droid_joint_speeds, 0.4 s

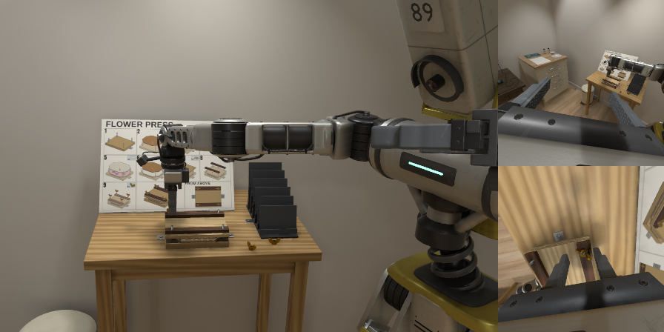R joints 88 22 103 66 87 78 -69, 344 -634 73, 1 0 -100, -33 -94 -1, 46. L joints 56 44 4 108 -68 86 -26, 410 203 473, 32 -93 -20, -94 -29 -20, 110. Torso joints 398. Base. Camera 786 512 576, -49 -82 -29, -86 50 5

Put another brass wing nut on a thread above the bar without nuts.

[-0.01, 0.03, 0.00, -0.05, 0.00, 0.00, 0.02, 0.59, 0.00, 0.00, 0.00, 0.00, 0.00, 0.00, 0.00, 0.00, 0.000, 0.000, 0.000, 0.000]
